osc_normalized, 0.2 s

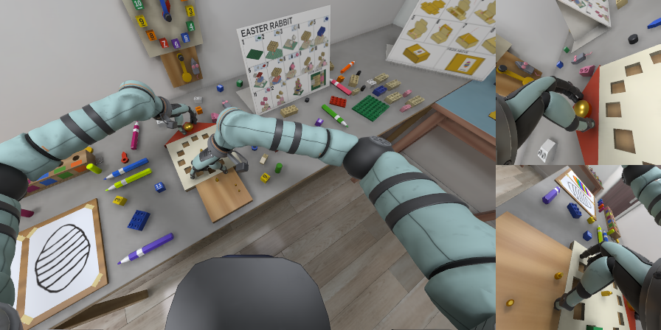R 430 120 785, 0 1 -100, -18 98 1, 61, tips 13 -11 102, 13 88 104, 5 37 62. L 619 211 792, -1 -4 -100, -92 39 -1, 43, tips 12 -11 105, 20 -67 106, 5 -67 105. Base. Head 0 45. Camera 203 1 1236, 50 0 -87, 0 -100 0

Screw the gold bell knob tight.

[0.000, 0.000, 0.000, 0.000, 0.000, 0.000, -0.15, 0.000, 0.000, 0.000, 0.000, 0.000, 0.000, 0.000, 0.000, 0.000, 0.004, 0.004, -0.002, 0.009, 0.009, 0.584, -0.07, 0.000, 0.000, 0.000, 0.000, 0.000, 0.000, 0.000, 0.000, 0.000, 0.000, 0.000, 0.000, 0.000, 0.000]
